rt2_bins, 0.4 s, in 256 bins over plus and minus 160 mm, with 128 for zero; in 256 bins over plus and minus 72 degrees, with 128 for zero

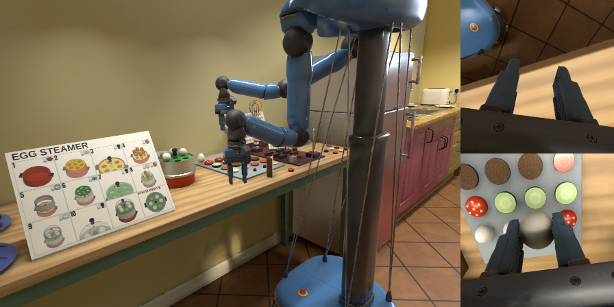R 500 248 204, -9 4 -100, -6 100 4, 36. L 121 513 83, 0 1 -100, 50 86 1, 41. Base. Camera -641 1176 446, 74 -62 -25, -65 -76 -5

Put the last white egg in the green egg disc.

0 128 128 128 128 128 128 165 128 128 128 128 128 128 143 117 175 128
